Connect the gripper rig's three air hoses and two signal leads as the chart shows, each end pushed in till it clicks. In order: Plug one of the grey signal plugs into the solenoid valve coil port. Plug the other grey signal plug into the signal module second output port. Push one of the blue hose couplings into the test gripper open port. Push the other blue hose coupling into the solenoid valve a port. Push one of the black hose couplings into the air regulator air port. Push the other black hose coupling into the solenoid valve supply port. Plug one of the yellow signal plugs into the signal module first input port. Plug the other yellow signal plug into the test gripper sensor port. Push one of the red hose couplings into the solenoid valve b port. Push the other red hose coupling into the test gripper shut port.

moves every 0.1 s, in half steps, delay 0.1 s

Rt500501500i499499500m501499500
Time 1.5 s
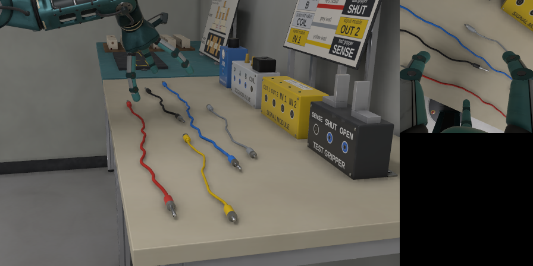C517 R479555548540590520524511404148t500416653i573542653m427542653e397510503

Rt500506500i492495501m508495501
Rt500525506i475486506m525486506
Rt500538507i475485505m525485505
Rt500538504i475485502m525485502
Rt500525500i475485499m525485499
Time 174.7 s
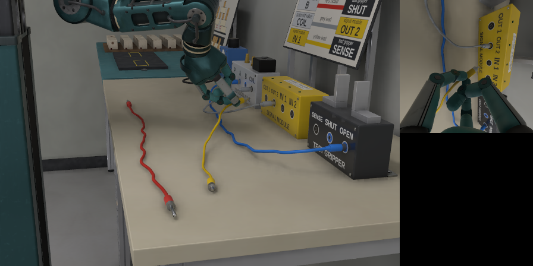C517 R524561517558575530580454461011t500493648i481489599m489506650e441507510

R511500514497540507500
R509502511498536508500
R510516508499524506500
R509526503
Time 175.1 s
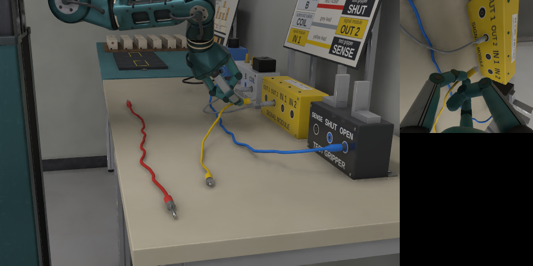C517 R527561520561579511567457440011t500493648i481489599m489506650e438507509

R508522502
R504512499
hold
hold
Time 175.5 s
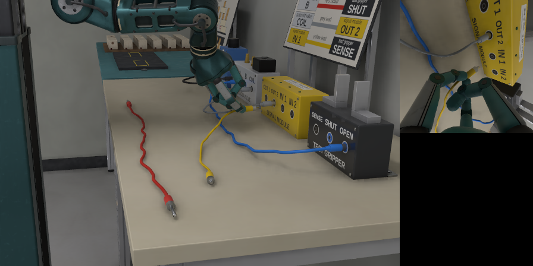C517 R528566520560579508565458437011t500493648i481489599m489506650e439507509

R500500500
hold
hold
hold
R511500502
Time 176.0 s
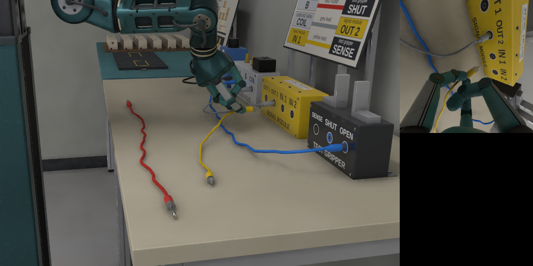C517 R528566520560579509565457437011t500493648i481489599m489506650e439507509

R525500505499502503500
R532500505498504504500
R533502507498504504500
R536502508499504503500
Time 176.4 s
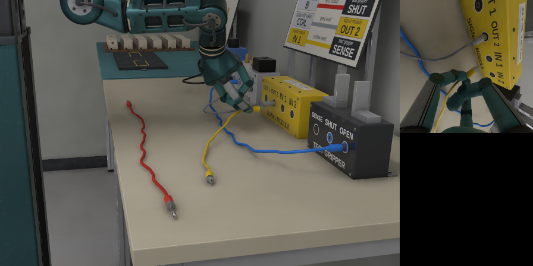C517 R534566521559580507565458436011t500493648i481489599m489506650e444507508

R536500508499504503500
R530498506
R522500505
R517500504
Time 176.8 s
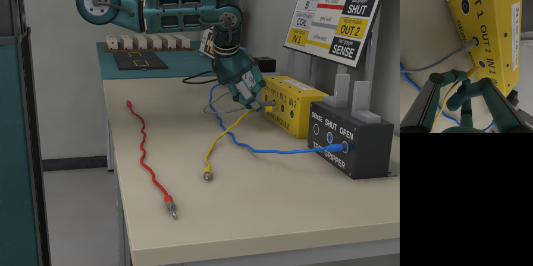C517 R541566522558581505564459435011t500493648i481489599m489506650e452507508

R514500503
R511498502
R508500502
R508500502
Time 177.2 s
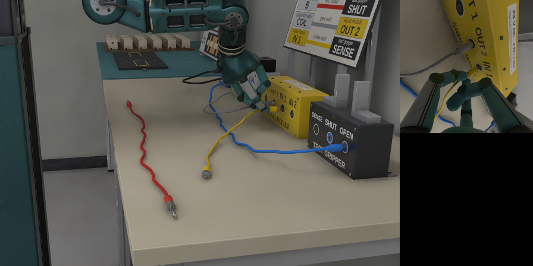C517 R543566523558582505564459435011t500493648i481489599m489506650e455507508

R511498502
R514498503
R514498503
hold
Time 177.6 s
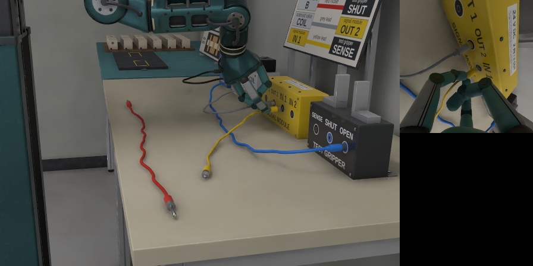C517 R544566523557582505564459435011t500493648i481489599m489506650e456507508

hold
hold
hold
hold
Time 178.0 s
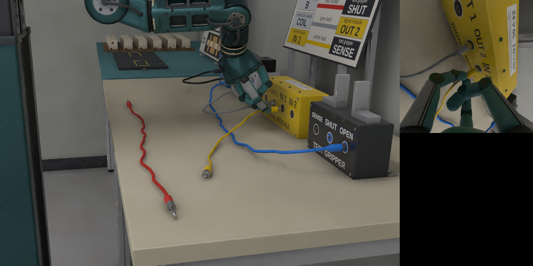C517 R544566523557582505564459435011t500493648i481489599m489506650e457507508

hold
R516496502501500494500
R522496505502500492500
R527496504502500489500
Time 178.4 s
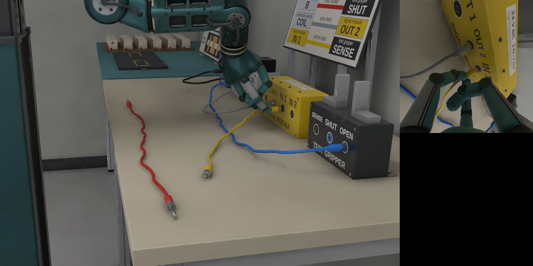C517 R544566523558581505564459435011t500493648i481489599m489506650e457507508

R530494506
R535494506502498492500
R539494505
hold
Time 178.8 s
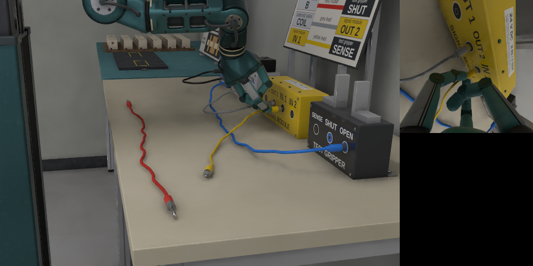C517 R544567524560580506563458435012t500493648i481489599m488507650e456507508

R537494505
R527494501499500496500
R515494497498500501500
R502500496498500504500
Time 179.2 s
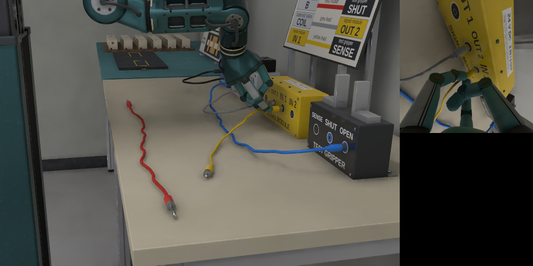C517 R545566524560580506563458435012t500493648i481489599m488507650e457507508

R492502495499500503500
R491500497
hold
hold
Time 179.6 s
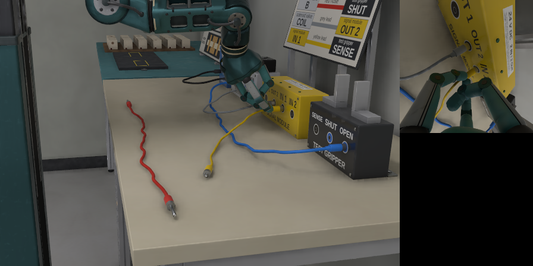C517 R545566523558581506564459435011t500493648i481489599m489506650e456507508

hold
Rt500495499m495503500
Rt500492501
Rt500492501m495503499
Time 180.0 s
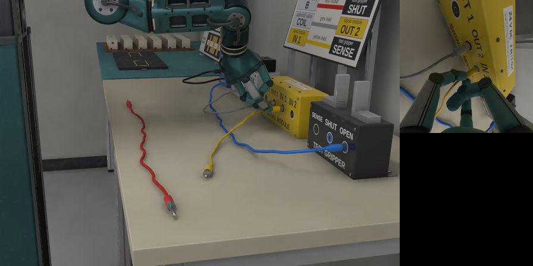C517 R544566523558581506564459435013t500492647i481489599m488507650e456507508

Rt500492501m493504502
Rt500492500m497502502
Rm499501502
Rt500499499
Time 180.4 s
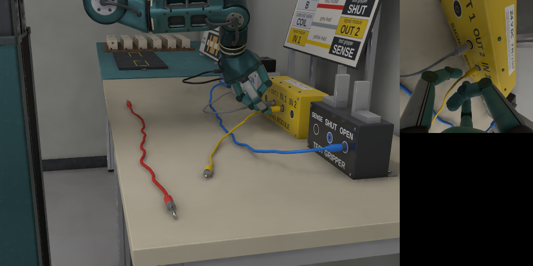C517 R544566523558581506564459435025t500481648i481489599m482511651e456507508

Rt500502498m501499501
Rt500503498
Rt500502498
hold
hold
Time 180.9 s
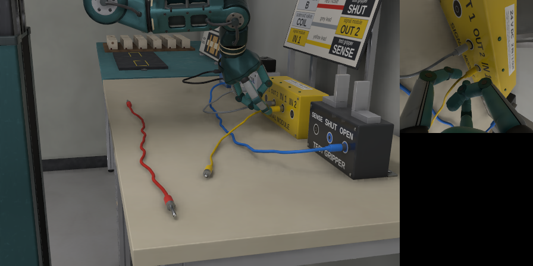C517 R544566523558581506564459435023t500482646i481489599m483510652e456507508

R492480498
R481460496
R470450494500508500500
R465452490497518499500
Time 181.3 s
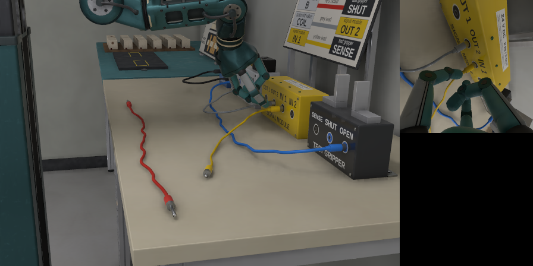C517 R541561522558581505563459434023t500483645i481489599m483510652e454507508

R472468482496532498500
R481486474496544498500
R485494467494548499500
R485496462494548499500
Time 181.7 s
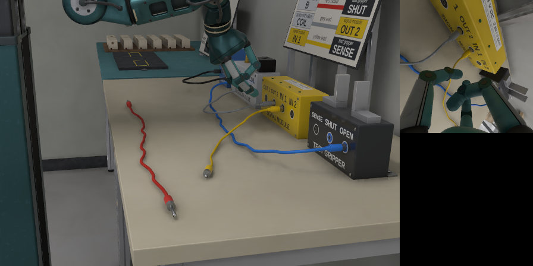C517 R535555517558581488544457421023t500483645i481489599m483510652e445507508

R483498456496550498500
R481498453496550498500
R480500451496550498500
R482500450496550498500
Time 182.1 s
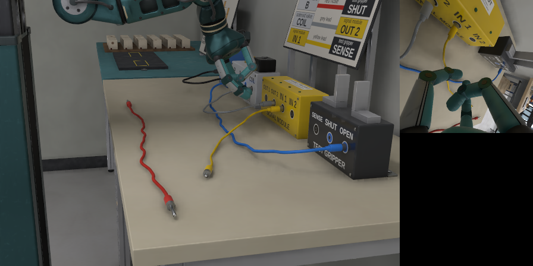C517 R531554507550579465512454412023t500483645i481489599m483510652e440507508

R482500450496550498500
R481502448497550499500
R480502447497550499500
R480502447496550498500
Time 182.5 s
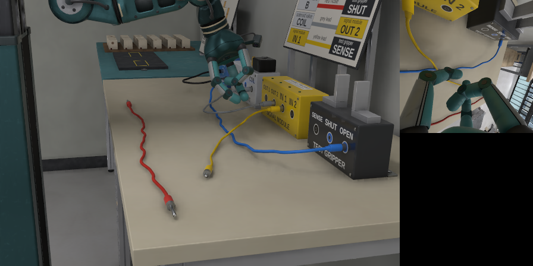C517 R527554495534578447479452415023t500483645i481489599m483510652e438507508

R479504449496550498500
R479506449498548497500
R481508448497548495500
R480510447495550496500
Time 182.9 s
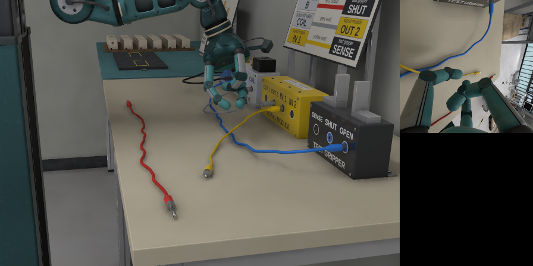C517 R522555484514577437449451429023t500483645i481489599m483510652e439507508

R479512449498550497500
R481514453498550497500
R482518454497548495500
R486520457497548495500
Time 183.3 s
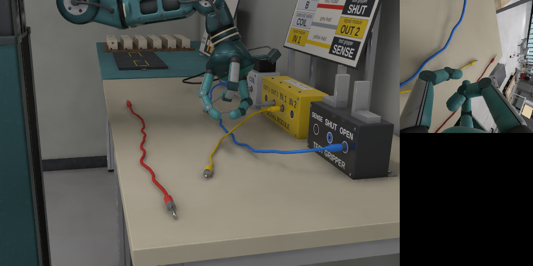C517 R517558473491575435425452455023t500483645i481489599m483510652e442507509

R488528463497546495500
R489534469498540497500
R491538475499522498500
R494536483
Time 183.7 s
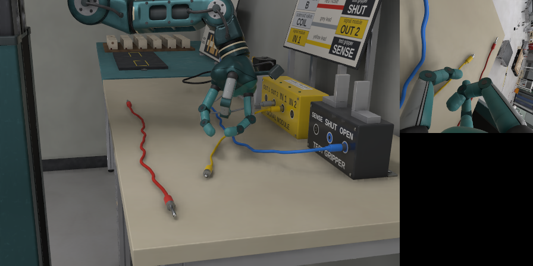C517 R514565465473575439413454481023t500483645i481489599m483510652e449507508

R493526490500498500500
R497512495
R499504498
hold
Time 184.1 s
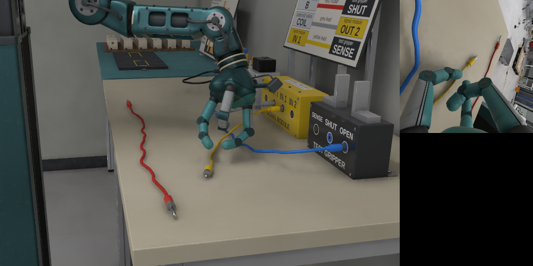C517 R513569463473575439413454481023t500483645i481489599m483510652e449507508

hold
R496504486500496500500
R489508472500494500500
R483512463499494498500
R485512462499494498500
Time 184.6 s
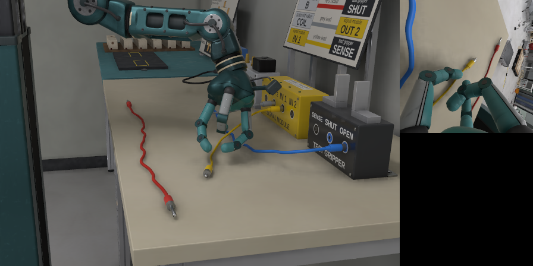C517 R512570460474575439414454479023t500483645i481489599m483510652e448507508

R490518470
R496522479500498500500
R500520488
R499514496
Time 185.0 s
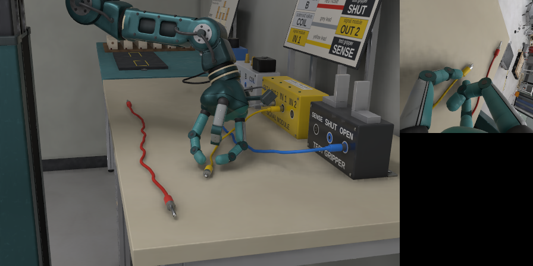C517 R509574453477575438414454477023t500483645i481489599m483510652e448507508

R500510500
R500506500
hold
Rm498501501
